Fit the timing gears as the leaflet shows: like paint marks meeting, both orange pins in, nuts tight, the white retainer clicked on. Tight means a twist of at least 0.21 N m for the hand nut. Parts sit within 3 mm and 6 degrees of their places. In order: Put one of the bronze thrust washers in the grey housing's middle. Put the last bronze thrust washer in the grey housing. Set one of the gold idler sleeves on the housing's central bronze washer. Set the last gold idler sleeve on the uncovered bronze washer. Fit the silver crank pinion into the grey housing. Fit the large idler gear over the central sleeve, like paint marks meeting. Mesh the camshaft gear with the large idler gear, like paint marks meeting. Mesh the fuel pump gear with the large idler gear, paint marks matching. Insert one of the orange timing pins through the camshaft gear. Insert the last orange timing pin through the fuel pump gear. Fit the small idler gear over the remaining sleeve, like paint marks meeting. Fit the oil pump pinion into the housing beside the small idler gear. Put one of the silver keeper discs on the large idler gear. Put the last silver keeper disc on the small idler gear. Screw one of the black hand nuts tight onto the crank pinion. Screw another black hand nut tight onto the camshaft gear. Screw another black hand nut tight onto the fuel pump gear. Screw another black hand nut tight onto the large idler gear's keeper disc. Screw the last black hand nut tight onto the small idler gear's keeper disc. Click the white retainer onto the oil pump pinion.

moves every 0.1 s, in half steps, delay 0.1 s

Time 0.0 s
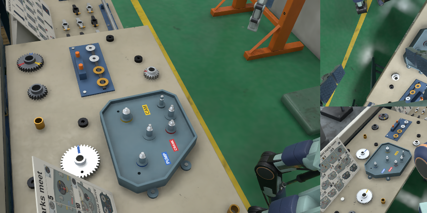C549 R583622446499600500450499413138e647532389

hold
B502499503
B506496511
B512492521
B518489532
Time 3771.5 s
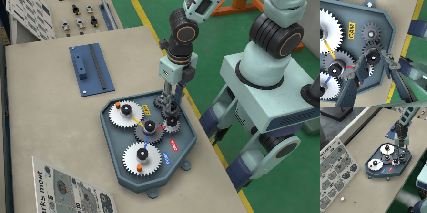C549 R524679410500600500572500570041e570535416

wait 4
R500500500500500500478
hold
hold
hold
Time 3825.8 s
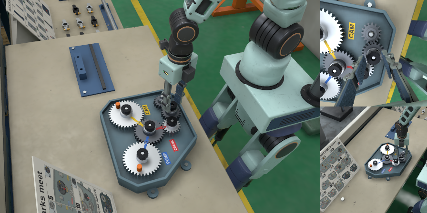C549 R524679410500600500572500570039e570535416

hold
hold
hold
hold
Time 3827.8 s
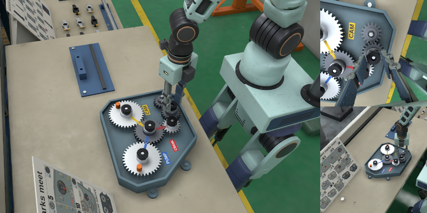C549 R524679410500600500572500570033e570535416

hold
hold
hold
hold
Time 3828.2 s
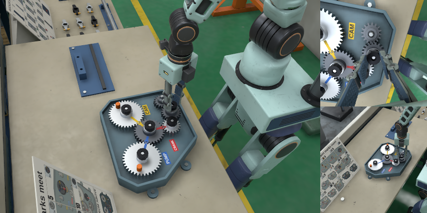C549 R524679410500600500572500570031e570535416

hold
hold
hold
R500500500500500500515
R500500500500500500509
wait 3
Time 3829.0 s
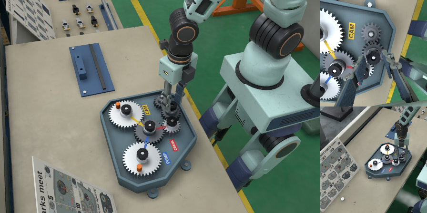C549 R524679410500600500572500570040e570535416

hold
hold
hold
R500500500500500500478
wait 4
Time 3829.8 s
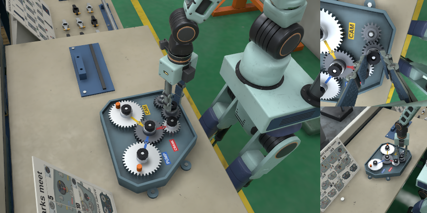C549 R524679410500600500572500570032e570535416

hold
hold
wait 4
R500500500500500500514
R500500500500500500509
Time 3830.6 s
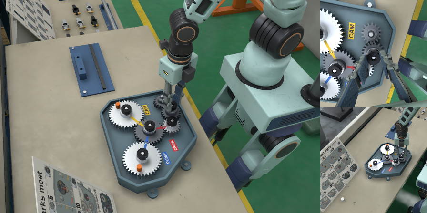C549 R524679410500600500572500570031e570535416

hold
hold
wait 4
R500500500500500500478
hold
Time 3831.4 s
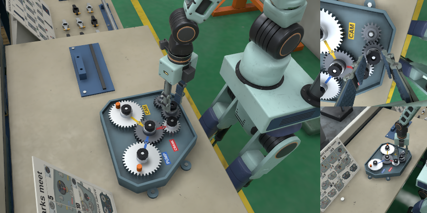C549 R524679410500600500572500570040e570535416

hold
hold
hold
hold
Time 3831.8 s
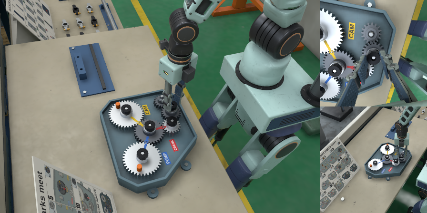C549 R524679410500600500572500570032e570535416

hold
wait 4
R500500500500500500515
R500500500500500500509
hold
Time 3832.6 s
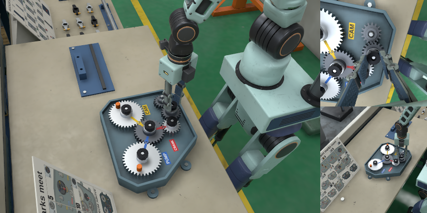C549 R524679410500600500572500570034e570535416

hold
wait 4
R500500500500500500478
hold
hold
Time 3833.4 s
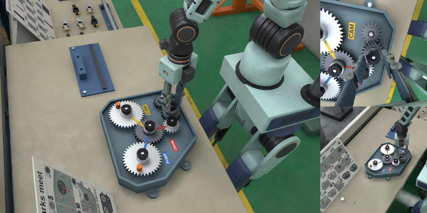C549 R524679410500600500572500570040e570535416

hold
hold
hold
hold
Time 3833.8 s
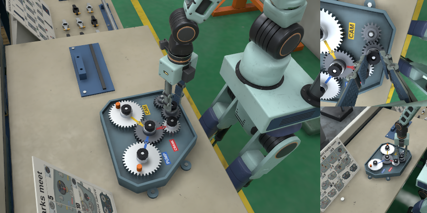C549 R524679410500600500572500570031e570535416

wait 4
R500500500500500500514
R500500500500500500509
hold
hold
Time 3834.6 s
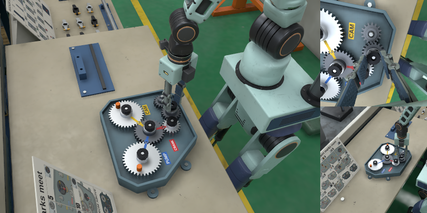C549 R524679410500600500572500570039e570535416

hold
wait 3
R500500500500500500478
hold
hold
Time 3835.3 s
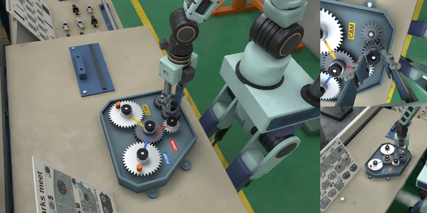C549 R524679410500600500572500570034e570535416

hold
hold
hold
hold
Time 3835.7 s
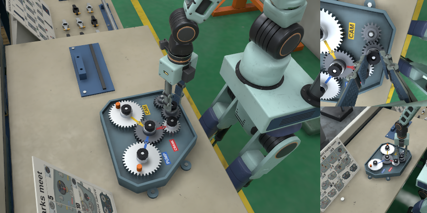C549 R524679410500600500572500570031e570535416

hold
hold
hold
hold
R500500500500500500514
R500500500500500500509
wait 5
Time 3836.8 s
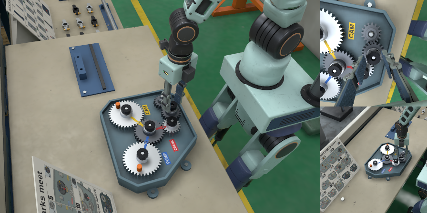C549 R524679410500600500572500570040e570535416

hold
hold
hold
R500500500500500500478
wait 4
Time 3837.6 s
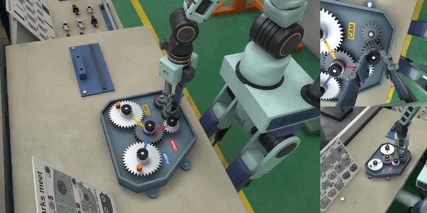C549 R524679410500600500572500570032e570535416

hold
hold
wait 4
R500500500500500500515
R500500500500500500509
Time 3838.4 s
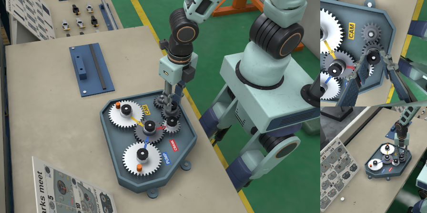C549 R524679410500600500572500570031e570535416

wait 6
R500500500500500500478
hold
hold
hold
hold
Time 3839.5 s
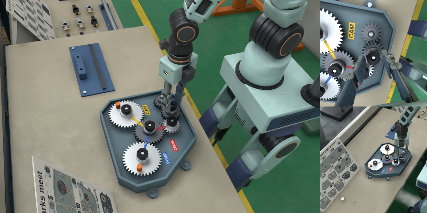C549 R524679410500600500572500570040e570535416

hold
hold
hold
hold
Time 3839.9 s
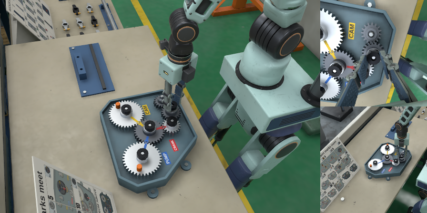C549 R524679410500600500572500570032e570535416

hold
hold
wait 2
R500500500500500500515
R500500500500500500509
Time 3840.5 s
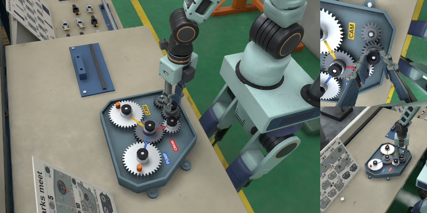C549 R524679410500600500572500570031e570535416

hold
hold
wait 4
R500500500500500500478
hold
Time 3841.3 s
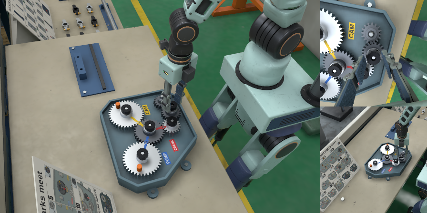C549 R524679410500600500572500570040e570535416

hold
hold
hold
hold
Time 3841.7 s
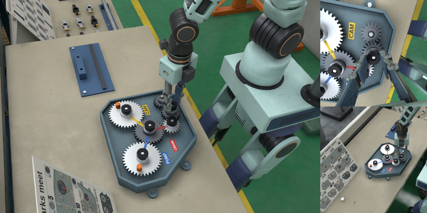C549 R524679410500600500572500570031e570535416

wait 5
R500500500500500500514
R500500500500500500509
hold
hold
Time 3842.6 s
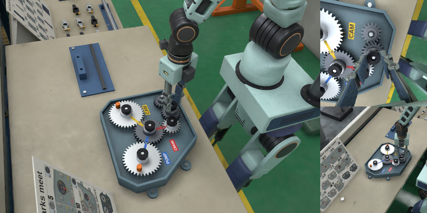C549 R524679410500600500572500570038e570535416

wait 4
R500500500500500500478
hold
hold
hold
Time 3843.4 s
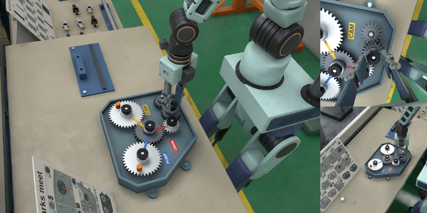C549 R524679410500600500572500570034e570535416

hold
hold
hold
hold
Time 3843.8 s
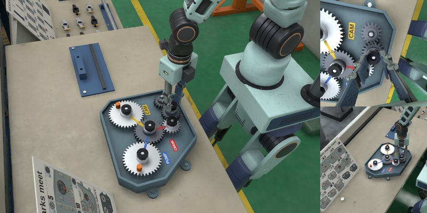C549 R524679410500600500572500570031e570535416

hold
hold
hold
R500500500500500500514
R500500500500500500509
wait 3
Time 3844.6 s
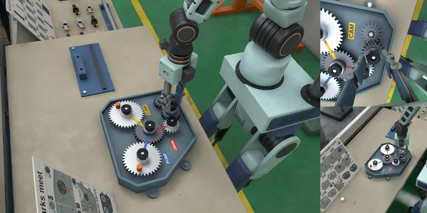C549 R524679410500600500572500570040e570535416

hold
hold
hold
R500500500500500500478
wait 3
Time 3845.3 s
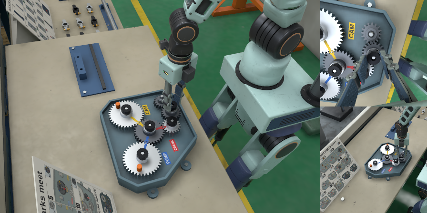C549 R524679410500600500572500570032e570535416

hold
hold
hold
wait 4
R500500500500500500514
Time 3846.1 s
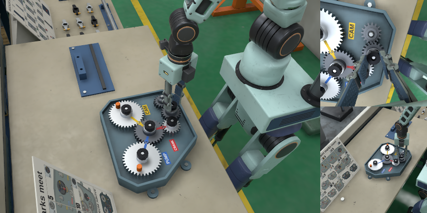C549 R524679410500600500572500570031e570535416

R500500500500500500509
hold
hold
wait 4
R500500500500500500478
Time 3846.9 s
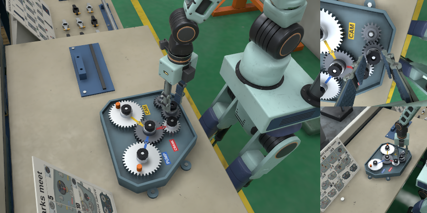C549 R524679410500600500572500570040e570535416

hold
hold
hold
hold
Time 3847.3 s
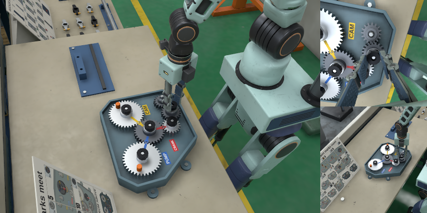C549 R524679410500600500572500570032e570535416

hold
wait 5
R500500500500500500515
R500500500500500500509
hold
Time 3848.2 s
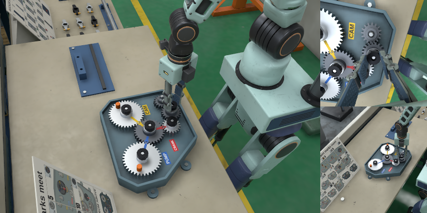C549 R524679410500600500572500570031e570535416

hold
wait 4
R500500500500500500478
hold
hold
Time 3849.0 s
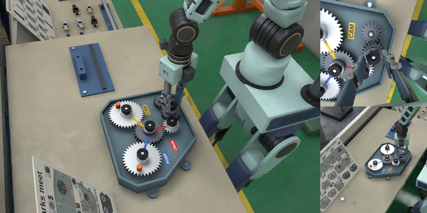C549 R524679410500600500572500570040e570535416

hold
hold
hold
hold
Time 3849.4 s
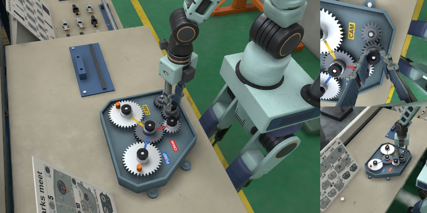C549 R524679410500600500572500570031e570535416

hold
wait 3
R500500500500500500514
R500500500500500500509
hold
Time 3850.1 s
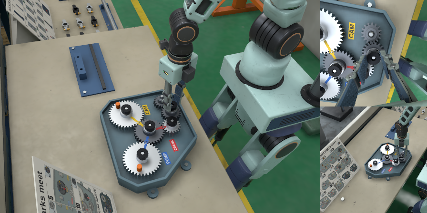C549 R524679410500600500572500570037e570535416

hold
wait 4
R500500500500500500478
hold
hold
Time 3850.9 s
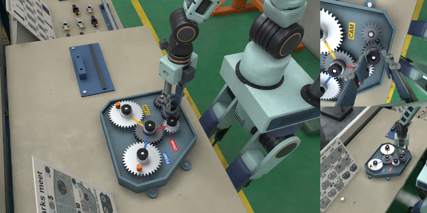C549 R524679410500600500572500570033e570535416

hold
hold
hold
hold
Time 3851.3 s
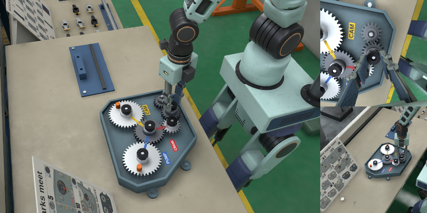C549 R524679410500600500572500570031e570535416

hold
hold
hold
hold
R500500500500500500514
R500500500500500500509
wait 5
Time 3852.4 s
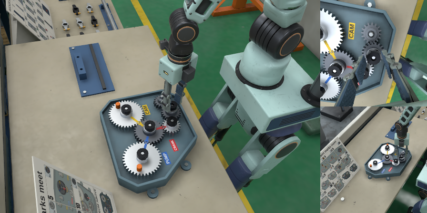C549 R524679410500600500572500570040e570535416

hold
hold
hold
R500500500500500500478
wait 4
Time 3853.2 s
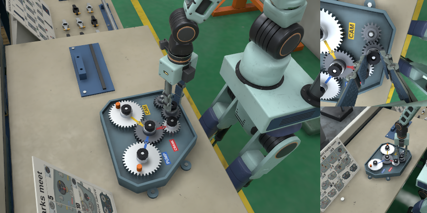C549 R524679410500600500572500570032e570535416

hold
hold
hold
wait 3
R500500500500500500515
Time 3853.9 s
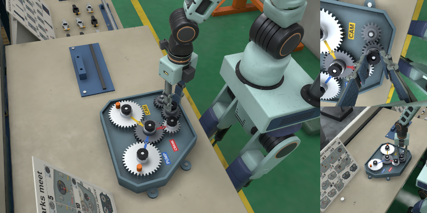C549 R524679410500600500572500570031e570535416

R500500500500500500509
hold
hold
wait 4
R500500500500500500478
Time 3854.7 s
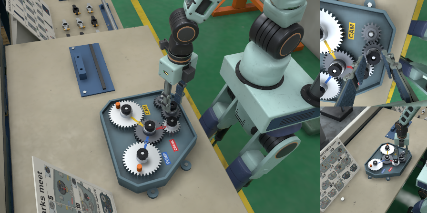C549 R524679410500600500572500570040e570535416

hold
hold
hold
hold
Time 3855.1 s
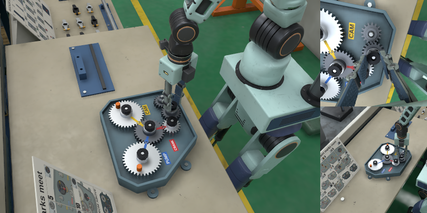C549 R524679410500600500572500570032e570535416

hold
hold
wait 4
R500500500500500500514
R500500500500500500509
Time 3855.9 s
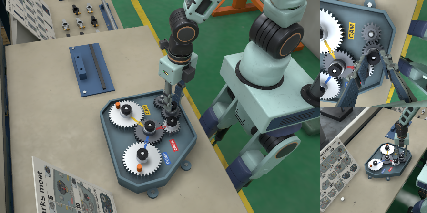C549 R524679410500600500572500570031e570535416

hold
hold
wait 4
R500500500500500500478
hold
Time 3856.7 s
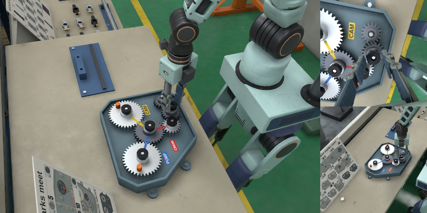C549 R524679410500600500572500570040e570535416

hold
hold
hold
hold
